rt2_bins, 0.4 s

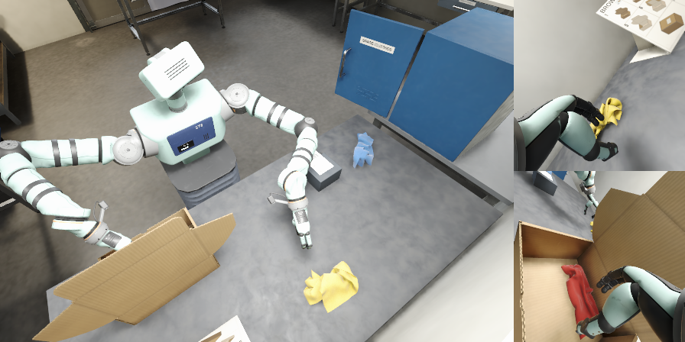R 407 -353 173, 0 0 -100, 83 55 0, 59, tips 13 3 105, 18 75 105, 3 75 105. L 652 118 103, 20 -6 -98, -94 28 -21, 40, tips 12 -13 104, 18 -65 105, 3 -66 106. Base. Camera 884 -138 925, -54 28 -79, 54 84 -7

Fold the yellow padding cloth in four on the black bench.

0 128 128 128 128 128 128 67 128 128 128 128 128 128 128 128 128 132 127 125 136 126 109 137 128 127 128 128 128 128 128 128 128 128 128 128
